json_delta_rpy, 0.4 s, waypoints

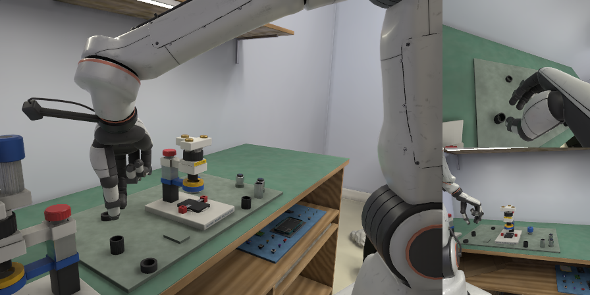R 488 298 114, 0 -1 -100, 94 -34 0, 28, tips 22 43 176, 33 91 178, 9 92 177, -14 57 93, -30 55 84. Base. Camera -117 462 359, 80 -56 -21, -57 -82 1

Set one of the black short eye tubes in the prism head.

{"arm": {"position": {"x": 0.0, "y": 0.0, "z": -48.0}, "rotation": {"roll": 0.8, "pitch": -0.1, "yaw": -0.1}, "grip": 0.24, "thumb": {"thumb_x": 0.2, "thumb_y": -3.5, "thumb_z": 0.4}, "index": {"index_x": 0.1, "index_y": 1.4, "index_z": 0.4}, "middle": {"middle_x": 0.0, "middle_y": 3.0, "middle_z": 0.2}, "ring": {"ring_x": 0.0, "ring_y": 0.0, "ring_z": 0.6}, "little": {"little_x": 0.4, "little_y": -0.1, "little_z": 1.0}}, "base": {"forward": -0.1, "left": 0.3, "turn_left": 0.0}}
